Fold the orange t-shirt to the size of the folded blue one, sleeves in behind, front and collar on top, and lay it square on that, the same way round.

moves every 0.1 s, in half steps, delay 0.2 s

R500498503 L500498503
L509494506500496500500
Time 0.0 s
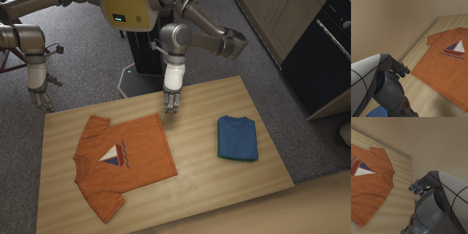C563 R378663355500600500489500401104t509490633i525612635m507613635r489613631e310627430 L496658351500600500512500599104t509510633i525388635m506387635r489387631e567651416

L520486508500488500500
L533480513500482500500e514480511
L540476514500478500500e527456521
L545472517500474500500e527450524
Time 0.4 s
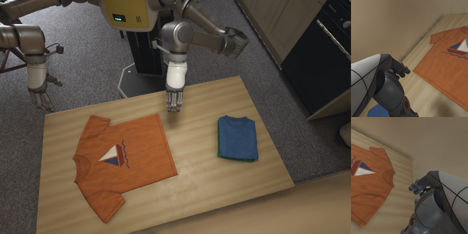C563 R378663355500600500489500401104t509490633i525612635m507613635r489613631e310627430 L499657352500600500506500600104t509510633i525388635m506387635r489387631e568650417

L548470517500472500500e530442530
L551468517499472499500e528442531
L555466518500470500500e527442535
L557464520500468500500e520438534
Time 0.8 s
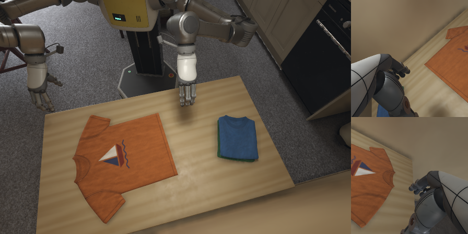C563 R378663355500600500489500401104t509490633i525612635m507613635r489613631e310626430 L510651355500600500486500599104t509510633i525388635m506387635r489387631e574639423

L558464521500468500500e519436538
L557464520500468500500e514446534
R499498501 L557464520500468500500e510456530
L555466518501470499500e509458528
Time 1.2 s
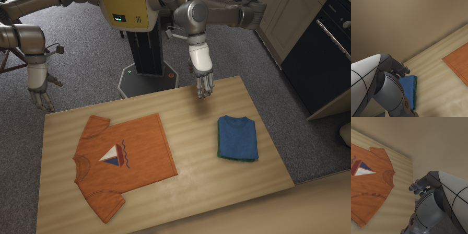C563 R378663355500600500489500401104t509490633i525612635m507613635r489613631e310627430 L522644359499600500462500593104t509510633i525388635m506387635r489387631e580626433

L554468517501470499500e507466524
L548470517499472499500
L544474518499476499500
L540474514501478499500e503476517
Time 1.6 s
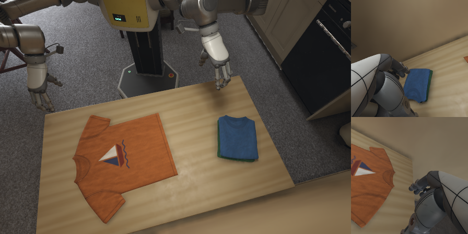C563 R378663355500600500489500401104t509490633i525612635m507613635r489613631e310627430 L535637362499600500442500581104t509510633i525388635m506387635r489387631e583616440

L534478511501480499500
L521484510500488500500
hold
hold
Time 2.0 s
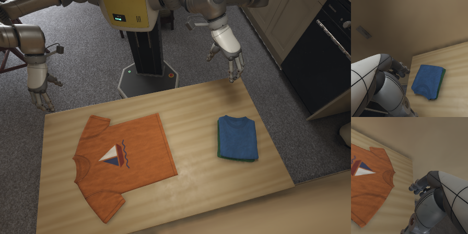C563 R378663355500600500489500401104t509490633i525612635m507613635r489613631e310627430 L543632365500600500430500571104t509510633i525388635m506387635r489387631e584611445

hold
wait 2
L499496504
hold
L499496504
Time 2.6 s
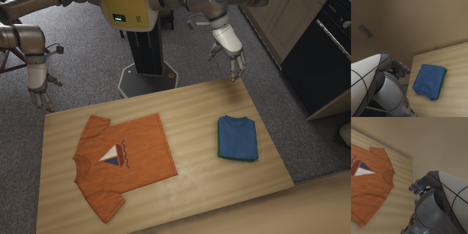C563 R378663355500600500489500401104t509490633i525612635m507613635r489613631e310627430 L543632365500600500429500571104t509510633i525388635m506387635r489387631e584610446

hold
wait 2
B504499505
B515496518
B527494533
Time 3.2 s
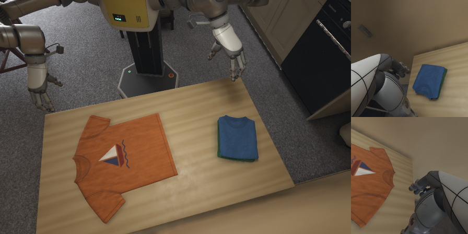C563 R378663354500600500489500401104t509490633i525612635m507613635r489613631e310627430 L543632365500600500429500570104t509510633i525388635m506387635r489387631e584610446

B533493540
B531494536
B521496524
L500492514499498499500
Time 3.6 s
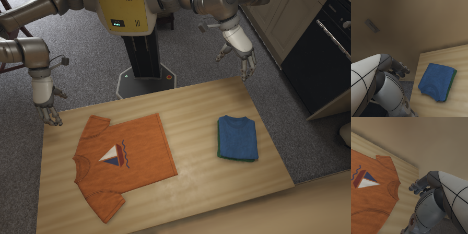C563 R390664337500600501498501400104t509490633i525612635m507613635r489613631e314627409 L553632364500600500423499563104t509510633i525388635m506387635r489387631e585610448

hold
hold
hold
L497504492
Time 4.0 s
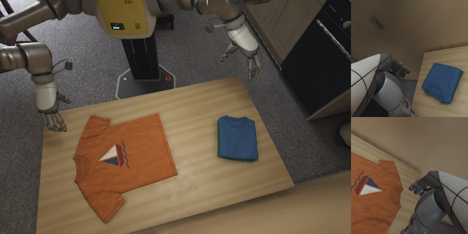C563 R394663334500600500501500400104t509490633i525612635m507613635r489613631e317626399 L557631366500600500420500560104t509510633i525388635m506387635r489387631e587610450

hold
hold
hold
R497504500500498500500t500502501i500498501m500497500r500497500 L486508500500502500500t500497501i500503501m500503500r500503500
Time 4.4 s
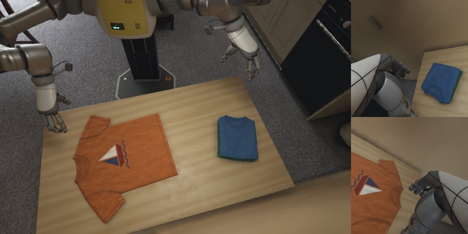C563 R394664332500600501501501400104t509490633i525612635m507613635r489613631e317627399 L556632364500600500420500560104t509510633i525388635m506387635r489387631e586610449

R497512494t501506501i500494501m500494500r500494500 L472522494500506500500t501494501i500506501m500506500r500506500
R497516492500496500500t501509500i500491500m500491500r500491500 L462530490500508500500t501491500i500509500m500509500r500509500
R497516494t502510500i500493499m500490500r500490500 L458530492500510500500t502490500i500510500m500510500r500510500
R497516494499496499500t502510500i500495498m500489500r500490500 L455532492500510500500t502491499i500509499m500511500r500510500
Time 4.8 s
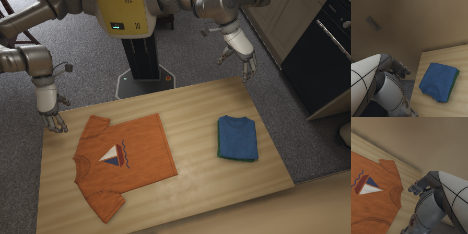C563 R393665332500600501503501400096t509495634i525606637m506608635r489608631e317627399 L553635363500600500422500563096t509505634i525393636m506392635r489392631e586611447

R496516493499494499500t502510500i500495499m500489500r500490500 L453536490500510500500t502491500i500509500m500511500r500510500
R494520492500494500500t502510500i500493500m500489500r500490500 L450540490500512500500t502490500i500510500m500511500r500511500
R496522490500494500500t502510500i500491500m500490500r500489500 L446542489499512501500t502490500i500510500m500510500r500511500
R496522490500494500500t502510500i500490500m500490500r500489500 L442544488499512501500t502489500i500511500m500510500r500511500
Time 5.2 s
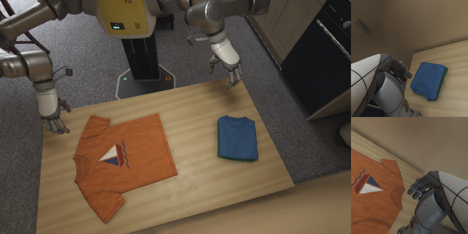C563 R393669330500600500507500400072t512508634i525598635m506594635r489595631e316630399 L543643361500600500427500569071t512493634i525406635m506406635r489405631e585616441

R496522490500494500500t501508500i500489500m500495500r500495500 L442544488500514500500t500497500i500502500m500501500r500505500e484520459
R496524490499494499500t500502500i500495500m500495500r500495500 L439548488500514500500t501486498i500507499m500504499r500505500e483512460
R496526490499494499500t500502500i500495500 L436548488500514500500t500500501i500502500m500503500r500502500e481520456
R494524489500494500500t500502500i500498500m500499500 L436548488499514501500t500499501i500503500m500504500r500502500
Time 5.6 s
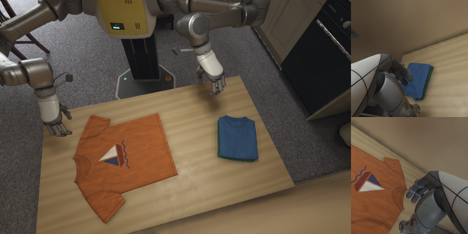C563 R392674327500600501511501401049t513519634i525585635m506584635r489584631e316633399 L530654358501600500434500575051t513483634i525415636m506415635r489416631e583621433

R494524489500494500500t501511498i500493499m500497499 L438550486499514501500t500493500i500505500m500502500
R496526487499494499500t500501500i500498500m500499500 L438552486500514500500t502479495i499512498m500505499
R497524489499492499500t500504500i500497500m500498500 L438550486500514500500t500501500i500499500m500501500
R496524490499492501500t499496501i500502501m500501501 L438550486499514501500
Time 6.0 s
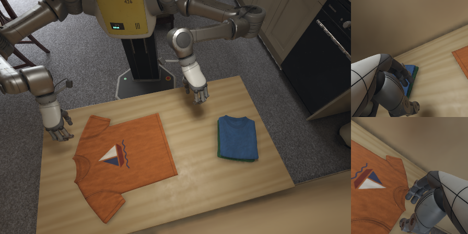C563 R391680324500600501516501401038t514525633i525579635m506580635r489581631e316636400 L517665354500600500443500582038t514474634i525422635m506419635r489419631e578627423

R496524490499494501500m500501500 L438548486499514501500t498512502
R497524489499494499500 L439548488500514500500
R497524489499494499500 L441548489500514500500
R496522490500494500500 L443544489499512501500
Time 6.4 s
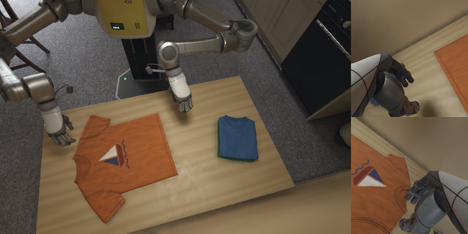C563 R390686321500600500521500402042t514522634i525581636m506580635r489581631e316639400 L503676351500600500452500588042t514478634i525419635m506420635r489419631e571636413

R496520493500494500500 L446542489499512501500e467530470
R497520492 L449542489500512500500
R497518492500496500500 L453538490500510500500
R499516493500494500500 L456534490499510501500
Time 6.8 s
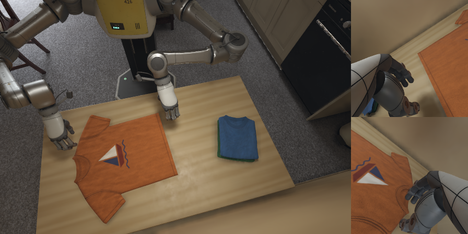C563 R390692319500600500526500403043t514521634i525581636m506581635r489581631e316643400 L490687348501600500461500592043t514479634i525419635m506420635r489419631e564644406

R499516493 L460532492499510501500
R497514494499496499500 L466528495499508501500
R499510496 L472522494499506501500
R500504500499498501500 L483512497
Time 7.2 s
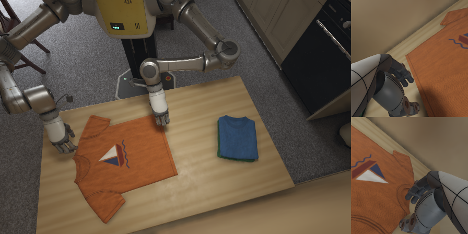C563 R389696316500600500529500404043t514521634i525581636m506581635r489581631e317645399 L481694345501600500468500595043t514479634i525419635m506420635r489419631e557650401

R501500501
hold
hold
L500498503
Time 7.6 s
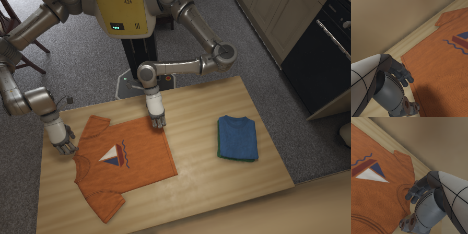C563 R389697316500600500530500405043t514521634i525581636m506581635r489581631e317646399 L478697344500600500469500595043t514479634i525419635m506420635r489419631e554653399

hold
R500496503
hold
L503498503
R501496501
hold
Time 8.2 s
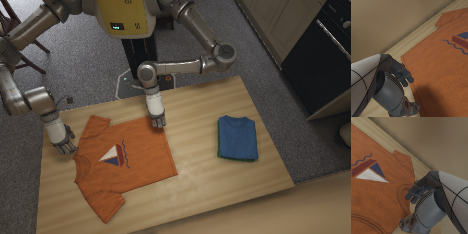C563 R389697316500600500530500405043t514521634i525581636m506581635r489581631e317646400 L478697344500600499469501595043t514479634i525419635m506420635r489419631e554653399

hold
R500508503 L500508500
R503518503 L500518500
R504524501 L500524500
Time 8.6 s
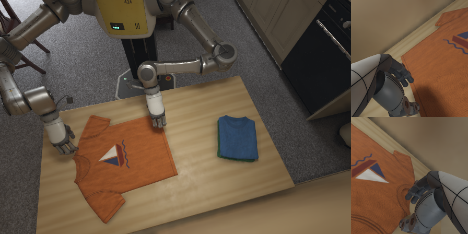C563 R389697316500600500530500405043t514521634i525581636m506581635r489581631e317646399 L478697344500600499469501595043t514479634i525419635m506420635r489419631e555653400

R503528500 L501528499e499510501
R501532501 L500532500500502500500
R501534501 L501532501
R504532501 L503532500
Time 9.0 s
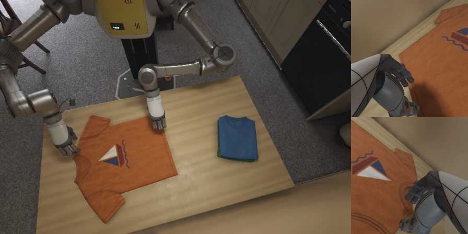C563 R390702316500600500530500405043t514521634i525581636m506581635r489581631e318648399 L478702344500600500469500595043t514479634i525419635m506420635r489419631e554656400

R504528501 L501530499500500500500
R503524500 L500526500
R501520501 L500520500
R501510501
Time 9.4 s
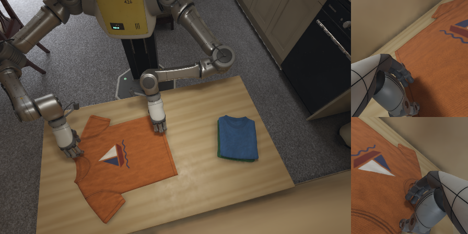C563 R390709316500600500530500405043t514521634i525581636m506581635r489581631e319652399 L478710343500600500470500595043t514479634i525419635m506420635r489419631e554659401

L500500503
hold
hold
R500502503 L501504501
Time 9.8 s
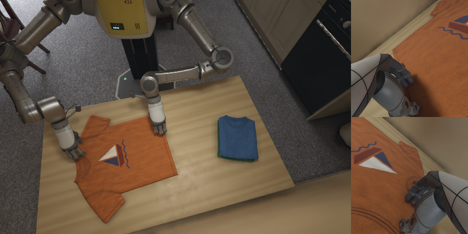C563 R390712315500600500530500405043t514521634i525581636m506581635r489581631e319654399 L478712343500600500470500595043t514479634i525419635m506420635r489419631e554661401

R500506503501500499500 L501508501
R501504501
R501500501
hold
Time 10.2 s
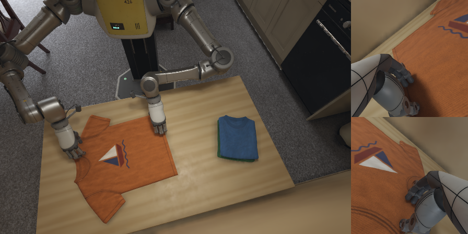C563 R390713316500600500530500405043t514521634i525581636m506581635r489581631e319654399 L478713343500600500470500595043t514479634i525419635m506420635r489419631e554662402

Lm500499500
hold
R501502501 L500502503
R501504501 L500506503m500499501
hold
Li500501500
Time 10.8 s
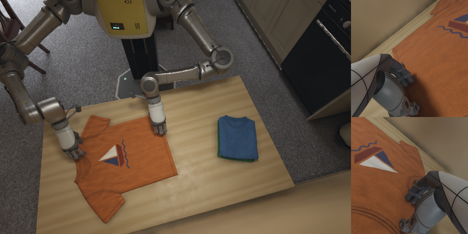C563 R390714316501600500530500405043t514521634i525581636m506581635r489581631e320654399 L478713343500600500470500595043t514479634i525419635m506419635r489419631e554662402

Rt500499500
Ri501500499 Lt500501500
hold
R500502503499500501500t500502500i500498500m500498500r500498500 Lt500498500i500502500m500502500r500503500
R500500503497500500500t500505499m500499500r500495500 L500504503499500499500t500495500m500501500r500505500
R500500503496500499500t501513498i499493500m500497500r500495500 L500504503496500499500t501487498i500507499m500503499r500505500
Rt502520496i499489498m500495499r500496500 Lt502480496i499511498m500506499r500504500
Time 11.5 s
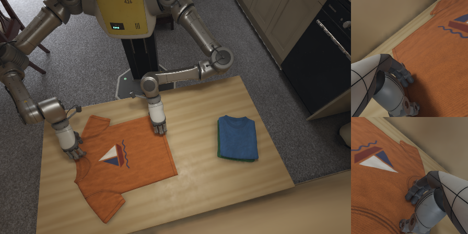C563 R390714315500600500530500405043t514521634i525580635m506580635r489581631e320654399 L478714343500600499470501595043t514479634i525419635m506420635r489419631e554662402

Rt501515497m500495499r500497500 Lt501484497r500503500
Rt500505499i500496499m500496499r500496500 Lt500494499i500504500m500504500r500504500
Rt498498501m500498500r500496500 Lt499501500
Rt498494502i500502501m500500501r500499500 Lt498506502i500498501m500500501r500501500
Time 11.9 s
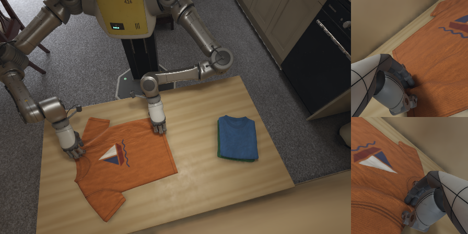C563 R390714315501600498530498405018t517539631i524570634m506575634r489575631e319655400 L478714343501600498470502595018t517462631i524429634m506426634r489425631e554663402

Rt498490502i501505501m500502501r500503500 Lt498510503i500496501m500498501r500497500
Rt498489502i501506501m500502501r500505500 Lt498511503i501495501m500497501r500495500
Rt498490502m500502501 Lt498511502i501495501m500497501
Rt499492502 Lt498510501i501496500m500497500
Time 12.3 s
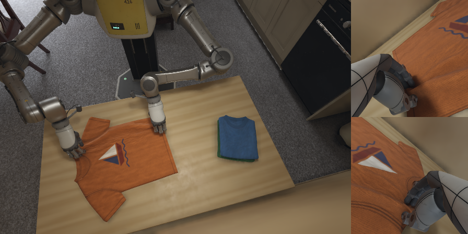C563 R390714316501600498530498405023t516534633i524571634m506574635r489573631e319655400 L478714343501600497470503595021t516465633i524428635m506427635r489427631e554663402

Rt499494501m500501500 Lt498510501i500497500m500498500
Lt498509501
Rt500501500i500499501m500498500r500498500 Lt500502500i500501500m500502500r500502500
Rt500505499m500499500r500496500 Lt500496500m500501500r500505500
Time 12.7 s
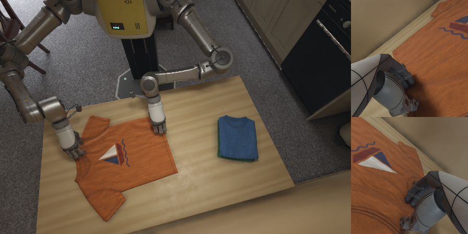C563 R390713316501600498530498405034t514525634i525576635m506576635r489577631e319655400 L478713343501600498470502595033t515473634i525423635m506423635r489423631e554662402

Rt501510498i499497499m500498499r500495500 Lt501489498i499505499m500503499
Rt501513497i499495498m500497499r500496500 Lt501482496i499509498m500504499
Rt501513497i499494498m500496499 Lt502476493i499512497m500507498
Rt501514496i500493498m500495499 Lt501483495i499510498r500502500
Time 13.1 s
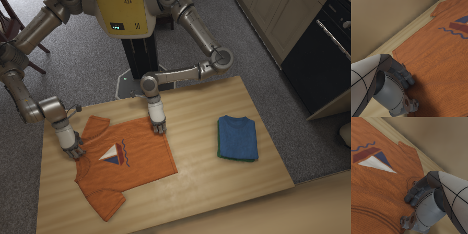C563 R390714316501600498530498405029t515529634i525574635m506575635r489573631e319655400 L478713343501600498470502595030t515471634i525425635m506425635r489427631e554662402

Rt500509498i500495499r500498500 Lt499493498m500504500r500503500
Rt499505499m500497500 Lt498502502i500501501r500504500
Rt499502500i500498500m500497500r500497500 Lt498503502r500504500
Rt499502500i500497500m500497500r500497500 Lt498505502r500504500
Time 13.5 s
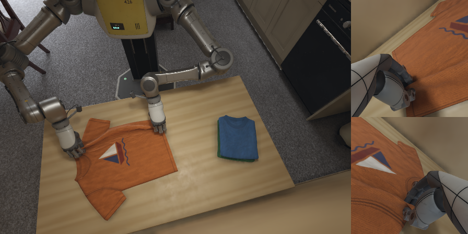C563 R390714316501600498530498405007t518545630i524566633m506570634r489570631e319655400 L478714343501600498470502595002t519452629i524435633m506431633r489430631e554663402

Rt499503500i500497500m500497500r500497500 Lt498504502m500501501r500503500
Rt499503499i500496499m500497499r500497500 Lt498503502i500500501
Rt499506498i499495499m500496499r500497500 Lt499497499i500502500m500502500r500501500
Rt499506498i499495499 Lt500493498i500504499m500503499r500502500
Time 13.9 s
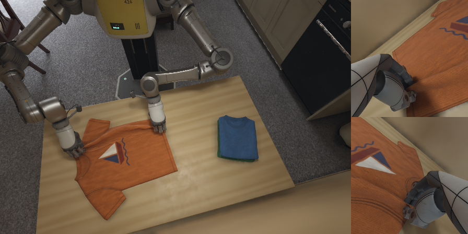C563 R390714316501600498530498405003t518546630i524565633m506567634r489567631e319655400 L478714343501600497470503595006t518456631i524435634m506433634r489434631e554663402

Rt500512495i499491498m500495499 Lt500490496i500506498m500504499
Rt500514495i499490497m500495499r500499500 Lt500491497i500506498m500504499r500502500
Rt501519491i499487495m500493497r500498500 Lt501483492i499511496m500506498
Rt502520490i498486494m500492497r500498500 Lt501482492i498512496m500506498
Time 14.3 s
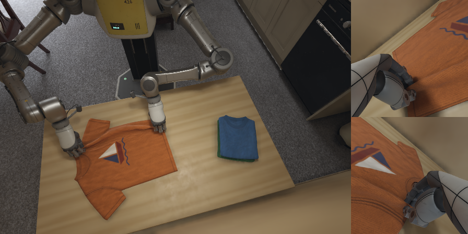C563 R390714316501600498530498405001t518547630i524564634m506565634r489564631e319655400 L478714343501600497470503595001t518453631i524437634m506435634r489437631e554663402

Rt502523489i498484494m499491497r500498500 Lt502477488i498515494m500507497r500501500
Rt502523488i498483493 Lt502477488i498516494
Rt502524488i498482493m499491496r500498500 Lt502476487i498517493m499507497r500502500
Rt502524487m500490496 Lt502476487
Rt502524487 Lt502476487m499508497
Rt502525487i497481492r500499500 Lt502476487
Rt502525487 Lt502476487
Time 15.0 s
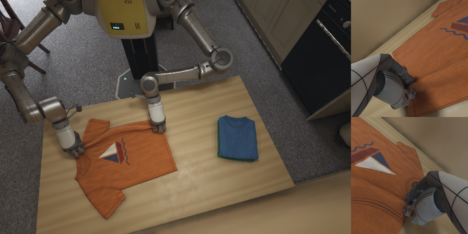C563 R390714316501600498530498405000t518548631i525564635m506563635r489560631e319655400 L478714343501600497470503595000t519451631i525437634m506439633r489440631e554663402

Rt502525487 Lt502476487i497518493r500501500
Rt502525487r500499500 Lt502476487
Rt502525487 Lt502475487
Rt502525487 Lt502475487m500507497
R499500501t503525487 Lt502475487
Rt503525487 Lt502475487i496518493r500501500
Rt503525487i499480492 Lt502475487
Rt503525487 Lt503475486m500508497
Rt503525487m500490496 Lt503474486i497519492
R501500501t503526486 Lt503474487
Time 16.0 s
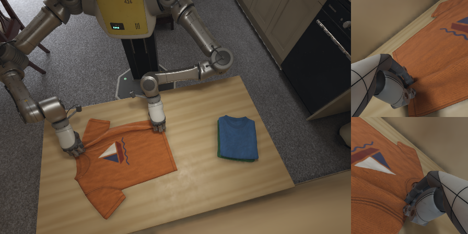C563 R390714316501600498530498405000t518548631i525564635m506562635r489559632e319655400 L478714343501600497470503595000t519451631i524437635m505440633r489441631e554663402

Rt503526486r500499500 Lt503474487
Rt503526486 Lt503474486i498520492r500501500
Rt503526486 Lt503474486m500508497
R501496501t503526486m499489495 L501498501t503474486
R503488503499500499500t503526486 L501490501t503474486
R501480504t503526486 L503480500499500499500t503473486i497521491m500509496r500501500
R500472506497500500500t503526486 L503472500t503473486
